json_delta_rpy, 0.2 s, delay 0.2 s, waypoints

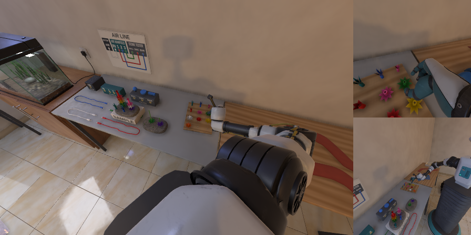R 328 -617 67, 52 -8 -85, -16 -99 0, 26, tips 15 19 124, 15 75 126, 7 43 74, -10 40 66, -21 39 59. Base. Head -40 51. Camera 52 -55 705, 48 -40 -78, -64 -77 0

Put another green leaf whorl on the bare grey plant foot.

{"arm": {"position": {"x": 0.3, "y": -2.8, "z": -2.0}, "rotation": {"roll": -0.2, "pitch": 0.0, "yaw": -0.6}, "thumb": {"thumb_x": 0.7, "thumb_y": -0.3, "thumb_z": 0.0}, "index": {"index_x": 0.0, "index_y": 0.1, "index_z": 0.0}, "middle": {"middle_x": 0.0, "middle_y": 0.0, "middle_z": 0.1}, "ring": {"ring_x": 0.0, "ring_y": 0.0, "ring_z": -0.4}, "little": {"little_x": 0.4, "little_y": 0.1, "little_z": 0.0}}, "base": {"forward": 0.0, "left": -0.5, "turn_left": 0.0}}
